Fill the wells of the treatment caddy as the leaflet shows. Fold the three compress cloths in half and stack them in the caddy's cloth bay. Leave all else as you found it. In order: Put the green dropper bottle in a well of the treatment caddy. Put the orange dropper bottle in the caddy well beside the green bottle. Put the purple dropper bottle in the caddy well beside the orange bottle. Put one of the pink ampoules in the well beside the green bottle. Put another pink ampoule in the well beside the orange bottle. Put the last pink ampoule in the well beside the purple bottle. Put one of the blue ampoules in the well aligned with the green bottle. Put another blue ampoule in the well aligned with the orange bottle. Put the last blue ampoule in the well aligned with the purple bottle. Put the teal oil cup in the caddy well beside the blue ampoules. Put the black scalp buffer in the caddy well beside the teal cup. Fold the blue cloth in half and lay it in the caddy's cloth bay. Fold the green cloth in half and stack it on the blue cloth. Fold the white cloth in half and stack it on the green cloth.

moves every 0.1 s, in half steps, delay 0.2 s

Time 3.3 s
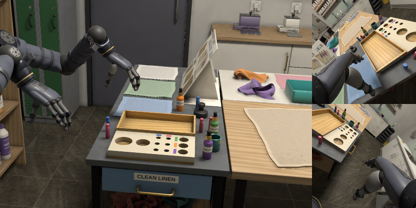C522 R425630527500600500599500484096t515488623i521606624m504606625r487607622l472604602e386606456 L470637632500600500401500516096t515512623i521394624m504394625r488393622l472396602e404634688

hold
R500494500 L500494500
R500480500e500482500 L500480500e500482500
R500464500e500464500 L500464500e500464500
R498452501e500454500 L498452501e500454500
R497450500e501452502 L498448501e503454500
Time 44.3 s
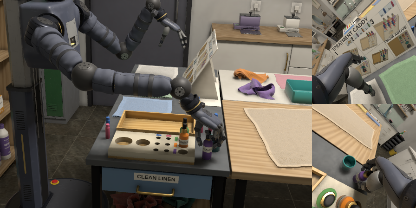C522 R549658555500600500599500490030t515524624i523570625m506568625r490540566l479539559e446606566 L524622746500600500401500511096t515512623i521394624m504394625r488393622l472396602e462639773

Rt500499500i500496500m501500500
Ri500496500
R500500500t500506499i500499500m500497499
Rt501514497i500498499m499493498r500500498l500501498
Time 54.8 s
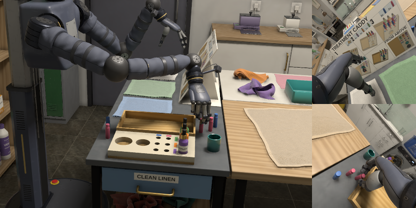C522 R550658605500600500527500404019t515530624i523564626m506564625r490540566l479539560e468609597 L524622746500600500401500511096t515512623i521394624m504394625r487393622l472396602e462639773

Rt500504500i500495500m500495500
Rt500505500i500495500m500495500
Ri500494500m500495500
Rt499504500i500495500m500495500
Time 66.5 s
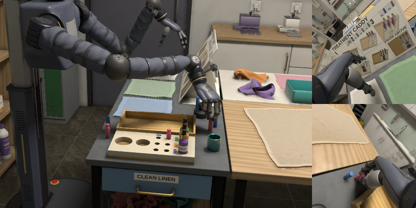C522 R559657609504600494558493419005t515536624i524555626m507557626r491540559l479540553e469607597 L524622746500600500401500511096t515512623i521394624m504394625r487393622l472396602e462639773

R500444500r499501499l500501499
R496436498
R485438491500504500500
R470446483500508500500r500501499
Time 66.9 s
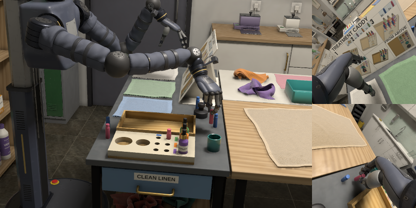C522 R559647609504600494558493419005t515536624i524555626m507557626r490541557l479541552e469602596 L524622746500600500401500511096t515512623i521394624m504394625r488393622l472396602e462639773

R450466471500512500500e478486451
R433484462500516500500
R425492456501518502500
R423496457501518502500
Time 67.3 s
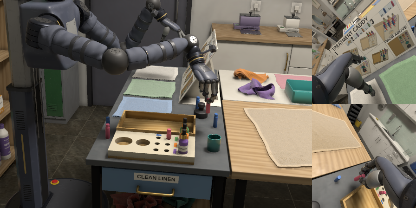C522 R551637604504600494552492415005t515536624i524555626m507557626r490542556l478542551e465600586 L524622746500600500401500511096t515512623i521394624m504394625r487393622l472396602e462639773

R423496457501518502500
R425496456500520503500
R430498449500520503500
R435500442500518500500
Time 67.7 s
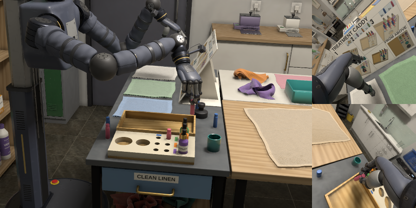C522 R535636595504600494540493409005t515536624i524555626m507557626r490542556l478542551e456602574 L524622746500600500401500511096t515512623i521394624m504394625r487393622l472396602e462639773

R447502432500512500500e449496451
R459502425501508502500e449490454
R468502420501506502500
R473504424500504503500
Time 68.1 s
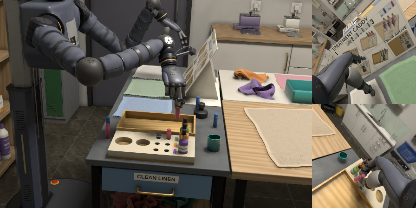C522 R522636582503600493530493405005t515536624i524555626m507557626r490542556l478542551e445602564 L524622746500600500401500511096t515512623i521394624m504394625r487393622l472396602e462639773

R479508434498504501500
R484514446
R491526466500502500500
R496536485
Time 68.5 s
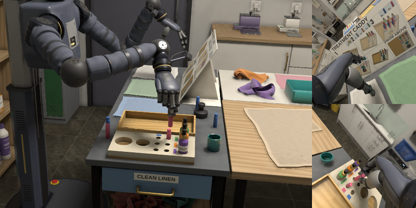C522 R517637567502600493527493404005t515536624i524555626m507557626r490542556l478542551e437601558 L524622746500600500401500511096t515512623i521394624m504394625r487393622l472396602e462639773

R499542496
R500542500
R498534501
R498522501
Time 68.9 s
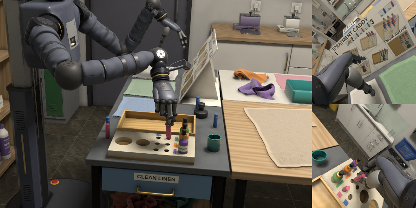C522 R516645563501600493526493404005t515536624i524555626m507557626r490542556l478542551e435604558 L524622746500600500401500511096t515512623i521394624m504394625r487393622l472396602e462639773

R500510500
hold
hold
hold
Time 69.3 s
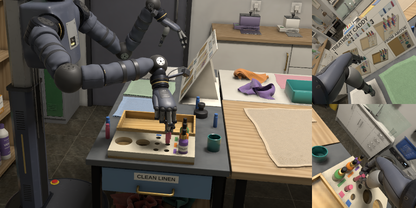C522 R516649563502600493526493404005t515536624i524555626m507557626r490542556l478542551e434605558 L524622746500600500401500511096t515512623i521394624m504394625r487393622l472396602e462639773

R500502503498500501500
R501504504495500504500
R503506503e508496504
R501506502
R500506500
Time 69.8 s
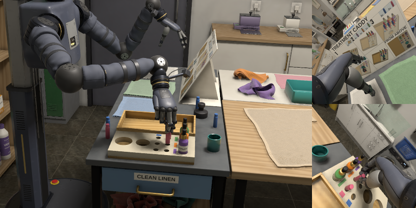C522 R516650564500600491527492404005t515536624i524555626m507557626r490542556l478542551e436605559 L524622746500600500401500511096t515512623i521394624m504394625r487393622l472396602e462639773

R499506498
R500510500
R500512500
R500514500
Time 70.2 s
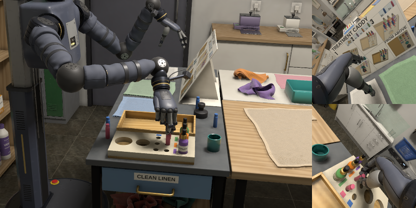C522 R516651564500600491527492404005t515536624i524555626m507557626r490542556l478542551e436605559 L524622746500600500401500511096t515512623i521394624m504394625r487393622l472396602e462639773

R500514500
R498514501
R498512501
R500508500
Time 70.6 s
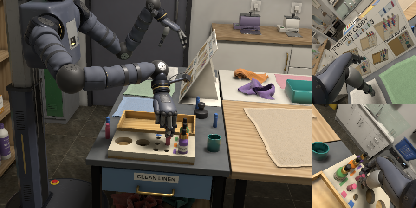C522 R516654564500600491527492404005t515536624i524555626m507557626r490542556l478542551e436607559 L524622746500600500401500511096t515512623i521394624m504394625r488393622l472396602e462639773

hold
hold
hold
Rt500506499i499497499m500496499
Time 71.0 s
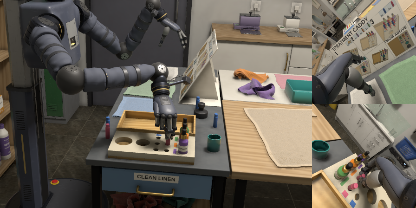C522 R516656564500600491527492404005t515536624i524555626m507557626r490542556l478542551e436607559 L524622746500600500401500511096t515512623i521394624m504394625r488393622l472396602e462639773

Rt500501500i500499500m500499500
Rt500499500i500502500m500502500
Rt500498500i500503500m500503500
Rt500496500i500504500m500504500
Rt500492499i500510499m500508499r500499502l500499501
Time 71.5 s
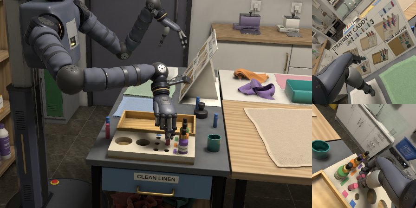C522 R516655564500600491527492404008t515534625i524556626m507559626r490542556l478542551e436607559 L524622746500600500401500511096t515512623i521394624m504394625r488393622l472396602e462639773

Ri500509499l500499504
Rt500496500r500499506l500499503
Rr500499504l501499505
Rl501499504
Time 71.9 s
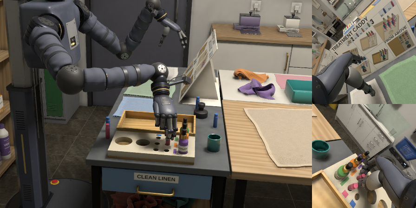C522 R516656564500600491527492404024t515527624i524566625m507566625r490541558l478540554e436607559 L524622746500600500401500511096t515512623i521394624m504394625r487393622l472396602e462639773

Rr500500502l501499504
Rr500500502l500500502
Rr500500502
Rr500500502l500500501
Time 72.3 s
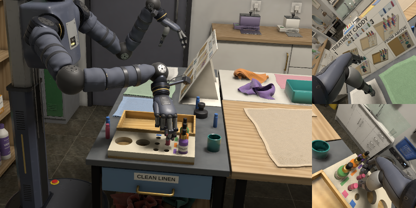C522 R516656564500600491527492404026t515526625i524567625m507567625r490540564l479539559e436607559 L524622746500600500401500511096t515512623i521394624m504394625r487393622l472396602e462639773

Rr500500502
R500494500
R500486500
R500474500
R498464501
R488458505t500497500i500503500m500503500
